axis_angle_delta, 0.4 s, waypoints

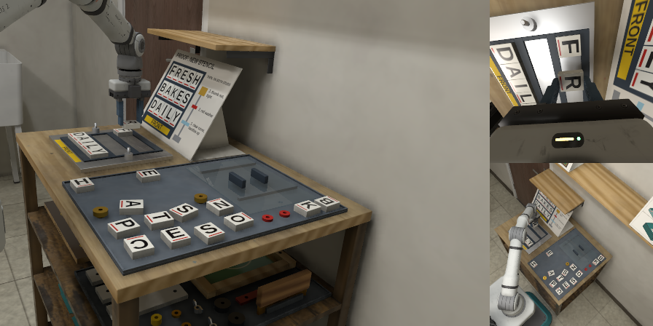R 608 430 78, 0 0 -100, 100 -5 0, 47. Base. Camera 72 -747 434, 61 71 -35, 78 -62 9

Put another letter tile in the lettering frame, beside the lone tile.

position: 0.1 2.0 -2.0; rotation: 0.00 -0.44 0.90 1.1; gripper: 3.9
base: 0.0 0.0 0.0
